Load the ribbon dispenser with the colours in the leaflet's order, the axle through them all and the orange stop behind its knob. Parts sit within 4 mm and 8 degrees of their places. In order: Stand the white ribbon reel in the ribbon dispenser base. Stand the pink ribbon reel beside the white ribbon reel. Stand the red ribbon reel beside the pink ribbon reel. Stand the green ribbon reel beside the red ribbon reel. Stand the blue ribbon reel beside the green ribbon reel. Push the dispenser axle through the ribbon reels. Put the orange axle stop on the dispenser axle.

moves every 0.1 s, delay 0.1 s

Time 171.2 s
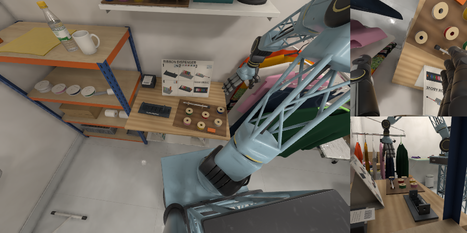C557 R612654407500600500402500480152t500408676i530590678m500590678r470590678e589517315

hold
R500500501
R500500502 B498500500
R499500504 B496500500
R499499505 B495500500
R499500507 B494500500
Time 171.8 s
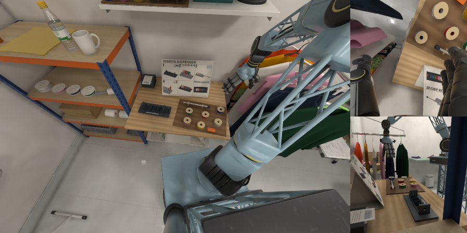C557 R611654408500600500402500481152t500408676i530590678m500590678r470590678e589518316

R498500508 B492500500
R498500509 B490500500
R498499510 B489500500
R498500513 B488500500
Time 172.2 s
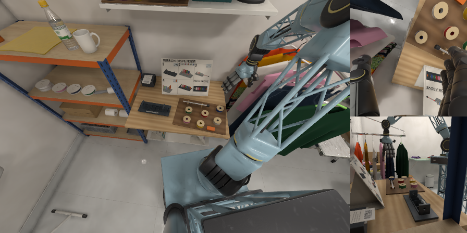C557 R611654412500600500402500480152t500408676i530590678m500590678r470590678e590519318

R497500514 B486500500
R497500514 B485500500
R497499514 B485500501
R498500516 B484500501
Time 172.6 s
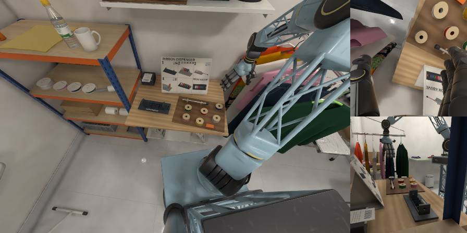C557 R610654417500600500402500480152t500408676i530590678m500590678r470590678e591521322

R497500517 B484500500
R497500516 B484500500
R497500516 B483500500
R497500516 B483500500
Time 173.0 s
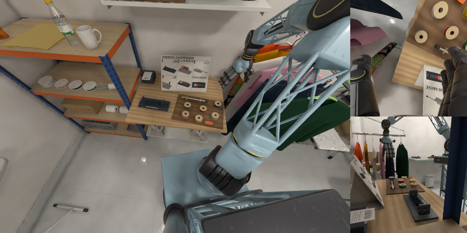C557 R608654424500600500402500480152t500408676i530590678m500590678r470590678e592524327

R498499515 B484500500
R498500516 B484500500
R497501516 B485500500
R497499514 B486500500
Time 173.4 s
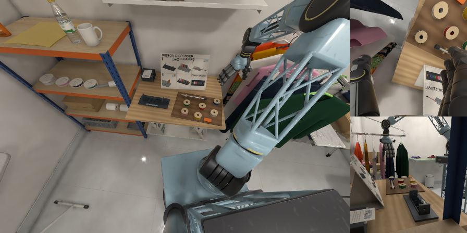C557 R607654431500600500402499480152t500408676i530590678m500590678r470590678e593527331

R497500513 B486500500
R498500512 B487500501
R498500511 B489500501
R498500511 B490500500
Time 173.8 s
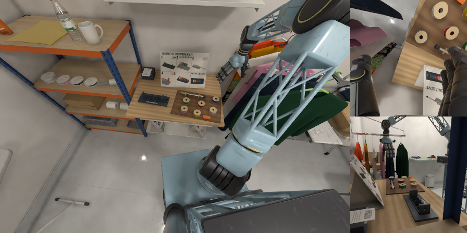C557 R606654437499600500402499480152t500408676i530590678m500590678r470590678e593529336

R498501508 B492500500
R500500505 B493500500
R499499505 B495500500
R499500504 B496500500
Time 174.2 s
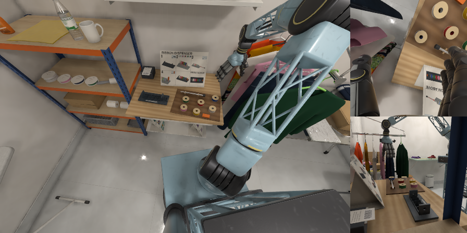C557 R605654441500600500402500480152t500408676i530590678m500590678r470590678e593531338

hold
hold
hold
hold
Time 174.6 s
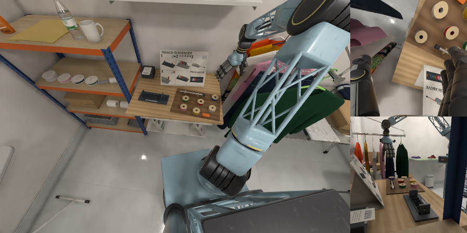C557 R605654442500600500402500480152t500408676i530590678m500590678r470590678e593531339

Ri500503499r500503499
Ri500513494r500513494
Ri500520490r500520490
Ri500528482r500528482
Ri500522485r500522485
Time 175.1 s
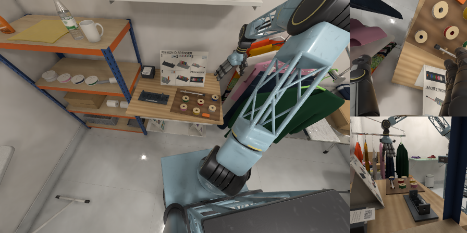C557 R605654442500600500402500480152t500408676i530605672m500590678r470605672e593531339

Ri500515489r500515489
Ri500508494r500508494
hold
hold
R495500500
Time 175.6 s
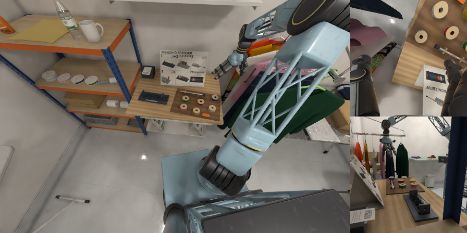C557 R605654442500600500402500480152t500407676i530624657m500590678r470624657e593531339

R487500501
R481500502
R480501502499499499500
R480503499498497498500
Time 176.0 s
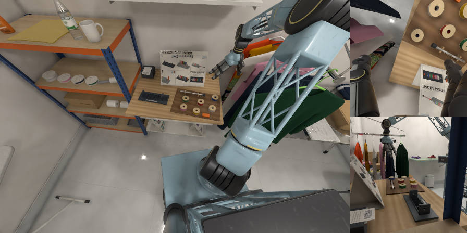C557 R599654442500600500402500480152t500407676i530625657m500590678r470625657e591531339

R478506497497494497500
R478508495496492496500t500504500m500497500
R481510494495491495500t500507500m500493500
R487512492495490494500t500510500m500490500
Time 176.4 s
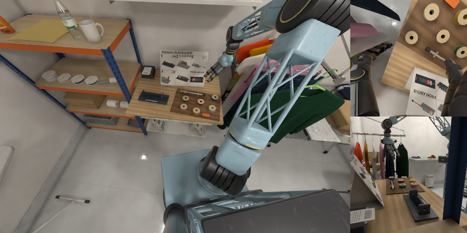C557 R591657440505600495404504471152t500410676i530625657m500588678r470625657e587531342

R492513490494488493500t500510500m500489500
R495513488493487493500t500510499m500490499
R496514488493488493500t500508499m500490499
R496514488493488493500t500507499m500490499
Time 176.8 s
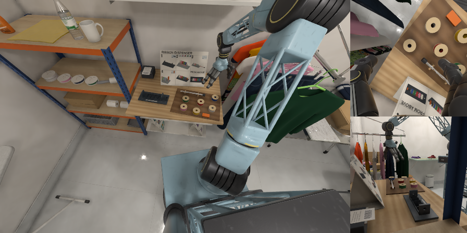C557 R587663436517598488412509454130t500422676i530625657m500575678r470625657e582532345

R495514488493488493500t500506500m500489500
R495514488493487493500t500507500m500489500
R496514488493487492500t500508500m500488500
R495514488493488492500t500508500m500488500
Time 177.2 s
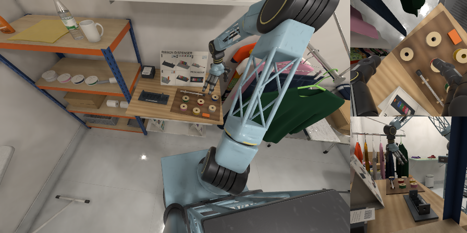C557 R586669430529594483424512436110t500429676i530625657m500562678r470625657e578533349

R495514489494488492500t500509500m500488500
R496514488494488493500t500509500m500494500
R496514488493487493500t500509500m500495500
R496514487493487493500t500509500m500496500
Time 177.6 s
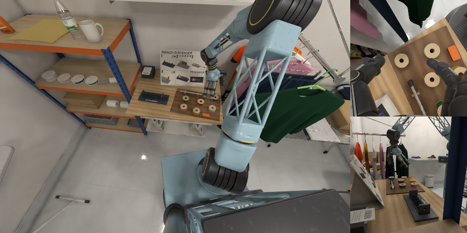C557 R585675425543588481438513422089t500438676i530625657m500550678r470625657e573535353

R495514488493488492500t500509500
R495514487493488492500t500509500
R495515488494488493500t500501500i500499501m500494500r500499501
R496514488494487493500t500508499i500496503m500483498r500496503
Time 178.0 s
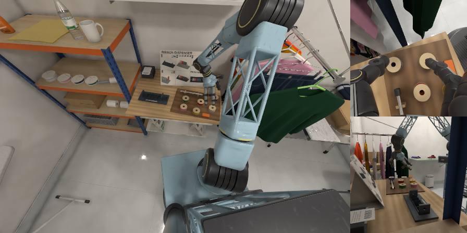C557 R583681419556581482456511411076t500447676i530625657m500547678r470625657e567538357

R496514487493487493500t500502500i500499500m500501500r500499500
R495514487493488492500t500504500m500500501
R495514488494488492500i500503497m500509501r500503497
R496514488494488493500t500501500
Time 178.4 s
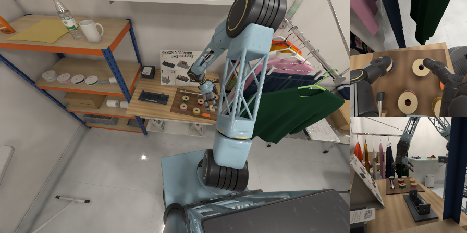C557 R582687414567573486474505403068t500451676i530623658m500542678r470623658e561541361

R496514488494488494500
R496513488494489494500m500502500e490510510
R496513488494489493500
R497511491495490494500
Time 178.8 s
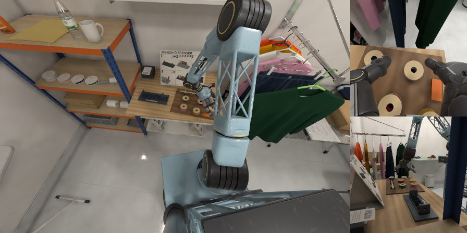C557 R580694408577564494494497400071t500451676i530624657m500546678r470624657e555546367

R497508493496492496500
R498507494497494497500
R499506494497495497500
R499504496498497498500
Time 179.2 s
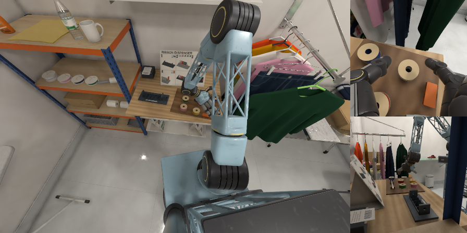C557 R580697406580560498503492400072t500451676i530624657m500546678r470624657e552548369

hold
hold
R500502500
R499510499
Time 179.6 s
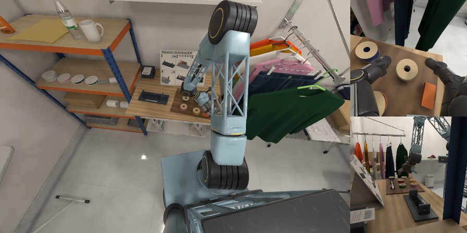C557 R579697405581559499505491401072t500451676i530624657m500546678r470624657e550549370

R499518499t500502500m500498500
R499520500t500505500m500495500
R500517500t500509500m500491500
R500515500t500511500m500489500
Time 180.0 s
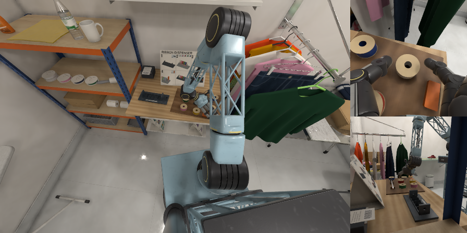C557 R579704405581559499505491401067t500454676i530624657m500543678r470624657e549554373

R500513500t500503500i500500501m500495500r500500501e501512508
R500508500t500511498i500497503m500484497r500497503e502508505
Rt500519495i500494505m500471491r500494505
Rt500525493i500493506m500463487r500493506
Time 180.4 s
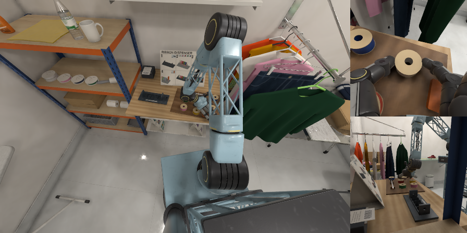C557 R579709405581559499505491401053t500460676i530623658m500536678r470623658e549558377

Rt500523493i500492506m500466488r500492506
R500498500t500523494i500492506m500467489r500492506
R500486500i500492506m500468490r500492506
R497473500t500522495i500492505m500469490r500492505
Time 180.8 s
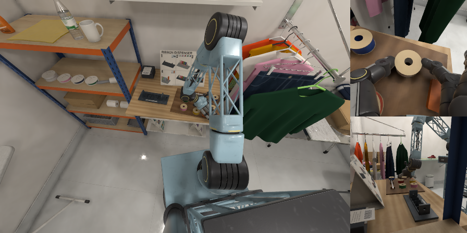C557 R579708405581559499505491401051t500461675i530614665m500535677r470614665e549558376

R483468504501500505500t500521495i500492505r500492505
R466472509501501511500i500492505r500492505
R453481513501502516500i500492505m500470491r500492505e508476480
R445490515502502518500t500520495i500492505r500492505e510484486
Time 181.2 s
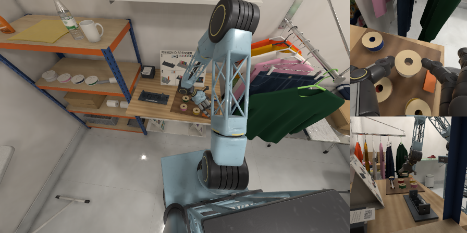C557 R569696408574567499505493400051t500461675i530605671m500535677r470605671e550547368

R442494516502502519500i500493504m500471491r500493504
R441495516502502520500
R440495516502501521500
R441495516502501521500
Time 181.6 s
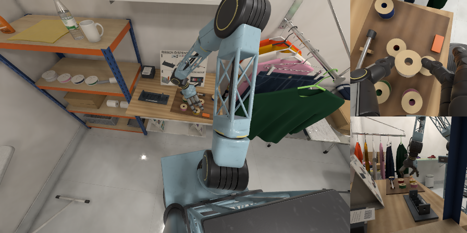C557 R543694414553585500504497400051t500461675i530598676m500536677r470598676e553542363

R441495516502502521500
R441496515502502521500e515503502
R441496516502501521500e516506505
R442496516502501521500e515508506
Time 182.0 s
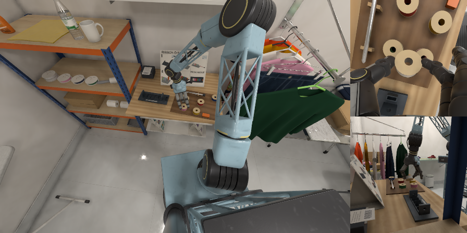C557 R517692420526596501502501400051t500461675i530597676m500536677r470597676e557541362

R441496516502502521500e514511508
R441497516502502521500
R441497516503501521500
R441497515503501521500
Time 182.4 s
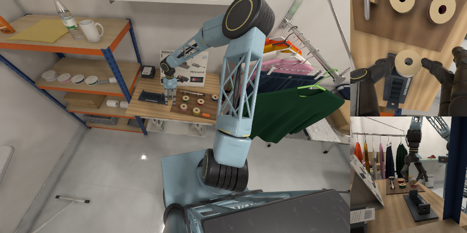C557 R492690427498600503498503400051t500461675i530597676m500536677r470597676e561545366

R441497515502502522500
R441497516502502522500
R441497516503501521500
R441497515503501521500
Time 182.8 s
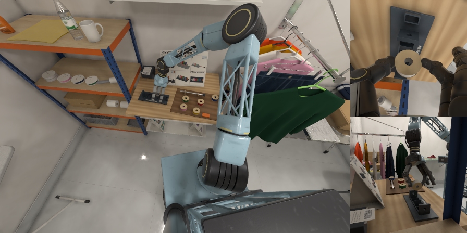C557 R465688433469595507495505400051t500461675i530597676m500536677r470597676e564554372

R445498515502502520500
R452500513502502518500
R466507509502501513500
R481513504502500508500
